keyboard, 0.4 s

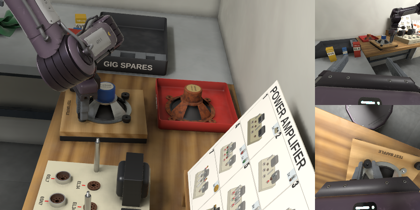R -135 781 1168, 0 100 0, -42 0 91, 25. L -502 678 1590, 93 15 -34, -35 8 -93, 110. Base. Camera 840, 5 53 84, 100 -10 0

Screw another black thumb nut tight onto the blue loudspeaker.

R> q1 z15
